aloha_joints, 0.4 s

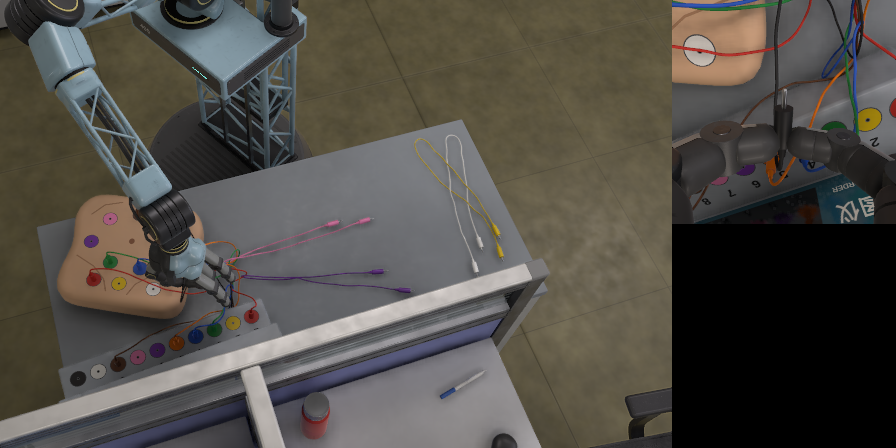R joints -8 57 62 91 -55 62 -44, 583 532 198, 3 6 -100, -60 80 3, 4, tips 0 -15 157, 30 96 176, 0 12 160, -30 95 176. Torso joints 543. Base. Camera 952 1186 1811, -39 -28 -88, -67 74 6
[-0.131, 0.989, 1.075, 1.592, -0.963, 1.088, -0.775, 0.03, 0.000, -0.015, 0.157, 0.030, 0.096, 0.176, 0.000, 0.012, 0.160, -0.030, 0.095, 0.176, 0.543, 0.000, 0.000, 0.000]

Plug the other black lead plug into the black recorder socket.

[-0.021, 1.093, 1.138, 1.485, -1.074, 0.971, -1.223, 0.00, 0.000, -0.005, 0.151, 0.030, 0.096, 0.176, 0.000, -0.006, 0.149, -0.030, 0.095, 0.176, 0.544, 0.000, 0.000, 0.000]
